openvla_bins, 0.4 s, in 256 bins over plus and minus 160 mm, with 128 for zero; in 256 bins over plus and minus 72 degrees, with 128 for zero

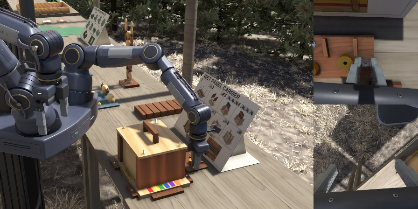R -292 47 1074, -2 91 41, 27 -39 88, 110. L 154 240 1501, -2 91 41, 34 39 -86, 17. Base. Camera 1629, 2 -91 -41

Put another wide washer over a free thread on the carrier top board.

128 128 128 128 128 128 255 129 94 112 128 128 128 0 128 128 128
